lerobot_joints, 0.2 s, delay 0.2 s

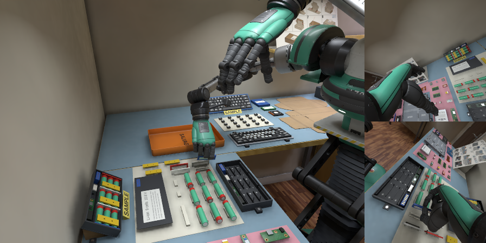R joints 48 66 -52 102 93 -64 -46, 455 -251 69, -4 -10 -99, 32 94 -10, 0, tips 18 38 106, 20 52 108, 6 44 66, -9 40 58, -21 39 53. L joints 97 13 -56 91 53 -110 60, 519 -10 409, 0 0 -100, -100 0 0, 96, tips 15 12 123, 21 -106 124, 4 -106 125, -13 -107 122, -28 -104 102. Torso joints 261. Base. Camera 833 347 531, -39 -82 -41, -90 44 -3
{"right_j1.pos": 47.8, "right_j2.pos": 65.7, "right_j3.pos": -52.3, "right_j4.pos": 102.0, "right_j5.pos": 93.1, "right_j6.pos": -63.8, "right_j7.pos": -46.4, "right_grip.pos": 0, "right_thumb_x.pos": 17.7, "right_thumb_y.pos": 37.8, "right_thumb_z.pos": 106.1, "right_index_x.pos": 20.0, "right_index_y.pos": 52.0, "right_index_z.pos": 108.3, "right_middle_x.pos": 6.4, "right_middle_y.pos": 43.8, "right_middle_z.pos": 65.9, "right_ring_x.pos": -9.5, "right_ring_y.pos": 40.2, "right_ring_z.pos": 58.0, "right_little_x.pos": -21.1, "right_little_y.pos": 39.4, "right_little_z.pos": 52.7, "left_j1.pos": 96.7, "left_j2.pos": 13.4, "left_j3.pos": -55.9, "left_j4.pos": 91.0, "left_j5.pos": 52.5, "left_j6.pos": -110.3, "left_j7.pos": 59.7, "left_grip.pos": 100, "left_thumb_x.pos": 15.0, "left_thumb_y.pos": 12.0, "left_thumb_z.pos": 123.1, "left_index_x.pos": 21.1, "left_index_y.pos": -105.7, "left_index_z.pos": 124.2, "left_middle_x.pos": 4.0, "left_middle_y.pos": -106.2, "left_middle_z.pos": 125.3, "left_ring_x.pos": -12.6, "left_ring_y.pos": -106.9, "left_ring_z.pos": 121.5, "left_little_x.pos": -28.1, "left_little_y.pos": -104.4, "left_little_z.pos": 102.2, "t1.pos": 261.4, "forward.pos": 0.0, "left.pos": 0.0, "turn_left.pos": 0.0}

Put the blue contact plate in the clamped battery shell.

{"right_j1.pos": 48.9, "right_j2.pos": 57.3, "right_j3.pos": -55.8, "right_j4.pos": 110.6, "right_j5.pos": 83.1, "right_j6.pos": -62.8, "right_j7.pos": -29.0, "right_grip.pos": 0, "right_thumb_x.pos": 18.7, "right_thumb_y.pos": 42.8, "right_thumb_z.pos": 104.0, "right_index_x.pos": 20.4, "right_index_y.pos": 47.7, "right_index_z.pos": 105.8, "right_middle_x.pos": 6.4, "right_middle_y.pos": 44.8, "right_middle_z.pos": 62.8, "right_ring_x.pos": -10.0, "right_ring_y.pos": 41.2, "right_ring_z.pos": 56.7, "right_little_x.pos": -21.1, "right_little_y.pos": 40.4, "right_little_z.pos": 51.7, "left_j1.pos": 96.8, "left_j2.pos": 13.4, "left_j3.pos": -55.9, "left_j4.pos": 91.0, "left_j5.pos": 52.5, "left_j6.pos": -110.4, "left_j7.pos": 59.7, "left_grip.pos": 100, "left_thumb_x.pos": 15.0, "left_thumb_y.pos": 12.0, "left_thumb_z.pos": 123.1, "left_index_x.pos": 21.1, "left_index_y.pos": -105.6, "left_index_z.pos": 124.2, "left_middle_x.pos": 4.0, "left_middle_y.pos": -106.2, "left_middle_z.pos": 125.3, "left_ring_x.pos": -12.6, "left_ring_y.pos": -106.9, "left_ring_z.pos": 121.5, "left_little_x.pos": -28.1, "left_little_y.pos": -104.4, "left_little_z.pos": 102.2, "t1.pos": 261.1, "forward.pos": 0.1, "left.pos": -0.1, "turn_left.pos": 0.0}
